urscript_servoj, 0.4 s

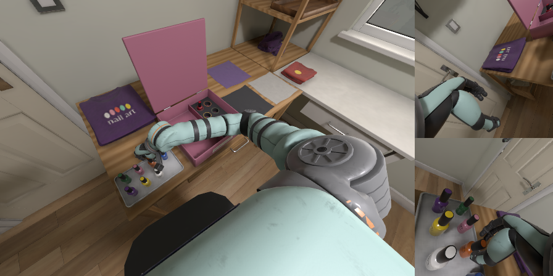R joints 51 32 -61 113 57 -79 57, 409 16 68, 0 0 -100, 67 74 0, 33, tips 12 17 105, 18 63 105, 3 62 105. L joints 14 92 -3 121 99 -68 42, 438 362 243, 0 0 -100, -97 26 0, 46, tips 13 -9 105, 17 -69 106, 4 -68 106. Torso joints 258. Base. Head -32 52. Camera 112 -38 590, 43 -32 -84, -52 -85 6
servoj([0.8849, 0.5641, -1.0695, 1.9702, 0.9939, -1.3871, 1.0020]) # right
rq_move(150) # right
set_thumb([0.012, 0.017, 0.105]) # right
set_index([0.018, 0.063, 0.105]) # right
set_middle([0.003, 0.062, 0.105]) # right
servoj([0.2386, 1.6136, -0.0468, 2.1151, 1.7238, -1.1860, 0.7398]) # left
rq_move(108) # left
set_thumb([0.013, -0.009, 0.105]) # left
set_index([0.017, -0.069, 0.106]) # left
set_middle([0.004, -0.068, 0.106]) # left
set_torso([0.258])
set_base([0.000, 0.000, 0.0000])
set_head([-0.5552, 0.9104])

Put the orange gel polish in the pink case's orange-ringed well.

servoj([0.8840, 0.5644, -1.0692, 1.9704, 0.9929, -1.3862, 1.0019]) # right
rq_move(185) # right
set_thumb([0.012, 0.023, 0.105]) # right
set_index([0.018, 0.058, 0.105]) # right
set_middle([0.003, 0.057, 0.105]) # right
rq_move(110) # left
set_thumb([0.012, -0.010, 0.105]) # left
set_index([0.017, -0.068, 0.106]) # left
set_middle([0.004, -0.069, 0.105]) # left
set_base([0.000, 0.000, -0.0001])
